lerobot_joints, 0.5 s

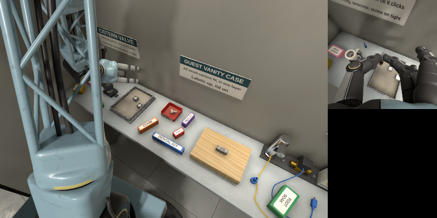R joints -8 28 38 133 59 -43 48, 610 337 206, 73 12 -67, 18 -98 2, 0, tips 0 -14 176, 30 97 176, 0 10 178, -30 97 176. Torso joints 552. Camera 102 -169 745, 55 29 -78, 41 -91 -5
{"j1.pos": -8.0, "j2.pos": 28.0, "j3.pos": 38.0, "j4.pos": 133.1, "j5.pos": 58.8, "j6.pos": -43.0, "j7.pos": 47.8, "grip.pos": 0, "thumb_x.pos": 0.0, "thumb_y.pos": -13.7, "thumb_z.pos": 176.0, "index_x.pos": 30.3, "index_y.pos": 96.6, "index_z.pos": 175.6, "middle_x.pos": 0.0, "middle_y.pos": 10.0, "middle_z.pos": 178.1, "ring_x.pos": -30.3, "ring_y.pos": 97.2, "ring_z.pos": 175.6, "t1.pos": 552.2}

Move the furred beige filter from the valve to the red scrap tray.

{"j1.pos": -6.7, "j2.pos": 29.5, "j3.pos": 34.8, "j4.pos": 137.2, "j5.pos": 68.9, "j6.pos": -53.4, "j7.pos": 55.9, "grip.pos": 0, "thumb_x.pos": 0.0, "thumb_y.pos": -7.8, "thumb_z.pos": 173.6, "index_x.pos": 30.3, "index_y.pos": 95.6, "index_z.pos": 175.4, "middle_x.pos": 0.0, "middle_y.pos": -0.5, "middle_z.pos": 173.7, "ring_x.pos": -30.3, "ring_y.pos": 95.1, "ring_z.pos": 175.5, "t1.pos": 552.4}
